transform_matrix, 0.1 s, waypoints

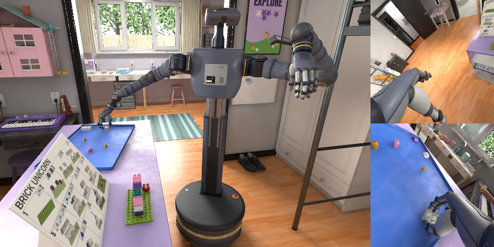R 54 -763 25, 0 0 -100, 76 -65 0, 28, tips 15 24 124, 24 68 125, 6 67 125, -10 40 66, -22 39 59. L 526 309 442, 0 0 -100, -100 0 0, 96, tips 15 12 123, 21 -106 124, 4 -106 125, -13 -107 122, -28 -104 102. Base. Camera 1354 74 614, -91 -18 -36, -20 98 0
right matrix: 0.645 0.764 0.001 0.054 0.764 -0.645 0.000 -0.763 0.001 0.000 -1.000 0.025; gripper: 0.028; thumb: 0.015 0.024 0.124; index: 0.024 0.068 0.125; middle: 0.006 0.067 0.125; ring: -0.010 0.040 0.066; little: -0.022 0.039 0.059
left matrix: 0.000 -1.000 0.000 0.526 -1.000 0.000 0.000 0.309 0.000 0.000 -1.000 0.442; gripper: 0.096; thumb: 0.015 0.012 0.123; index: 0.021 -0.106 0.124; middle: 0.004 -0.106 0.125; ring: -0.013 -0.107 0.122; little: -0.028 -0.104 0.102
base: 0.000 0.000 0.000

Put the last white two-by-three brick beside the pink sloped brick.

right matrix: 0.645 0.764 0.001 0.054 0.764 -0.645 0.001 -0.763 0.001 0.000 -1.000 0.044; gripper: 0.012; thumb: 0.017 0.050 0.116; index: 0.023 0.054 0.121; middle: 0.005 0.054 0.120; ring: -0.010 0.040 0.061; little: -0.020 0.039 0.055
left matrix: 0.000 -1.000 0.000 0.526 -1.000 0.000 -0.001 0.309 0.001 0.000 -1.000 0.442
